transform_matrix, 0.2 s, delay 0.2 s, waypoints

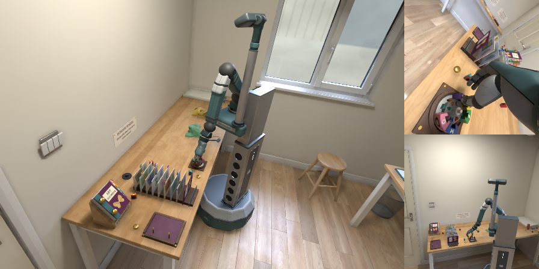R 25 462 72, 15 -1 -99, -26 96 -5, 28, tips 15 25 124, 21 68 125, 4 68 125. Base. Camera -641 1326 967, 51 -67 -53, -76 -65 9
matrix: -0.953 -0.261 0.152 0.025 -0.266 0.964 -0.011 0.462 -0.144 -0.051 -0.988 0.072; gripper: 0.028; thumb: 0.015 0.025 0.124; index: 0.021 0.068 0.125; middle: 0.004 0.068 0.125
base: 0.000 0.000 0.000

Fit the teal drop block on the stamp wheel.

matrix: -0.986 0.116 -0.123 0.008 0.141 0.965 -0.221 0.470 0.093 -0.235 -0.968 0.076; gripper: 0.031; thumb: 0.015 0.024 0.124; index: 0.021 0.069 0.125; middle: 0.004 0.070 0.125
base: 0.000 0.000 0.001
